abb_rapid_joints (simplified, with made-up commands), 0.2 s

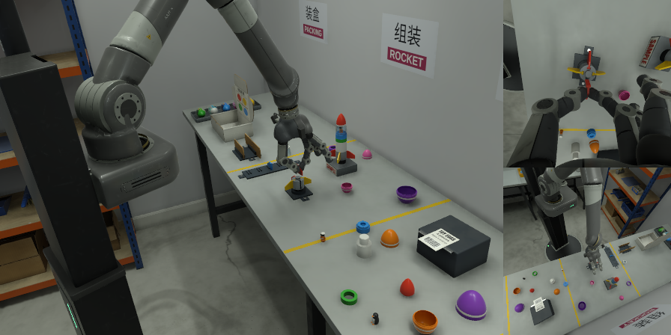R joints -14 42 -20 114 28 25 -27, 577 -29 113, 12 -2 -99, 97 -19 12, 0, tips 0 -10 175, 30 95 176, 0 9 177, -30 95 176. Torso joints 870. Camera -237 -929 742, 51 73 -46, 78 -61 -10
MoveAbsJ [-14.0,42.2,-19.7,114.5,27.9,24.8,-26.9], v10, fine, tool0;
g_MoveTo 0.0;
Set_thumb [0.0,-10.4,174.5];
Set_index [30.3,95.2,175.9];
Set_middle [0.0,9.5,177.1];
Set_ring [-30.3,95.2,175.9];
Set_torso [870.3];

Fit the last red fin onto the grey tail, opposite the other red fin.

MoveAbsJ [-14.0,44.7,-20.2,113.7,31.0,23.5,-22.8], v100, fine, tool0;
Set_thumb [0.0,17.0,157.7];
Set_index [30.3,94.8,176.1];
Set_middle [0.0,-33.9,146.8];
Set_ring [-30.3,94.8,176.1];
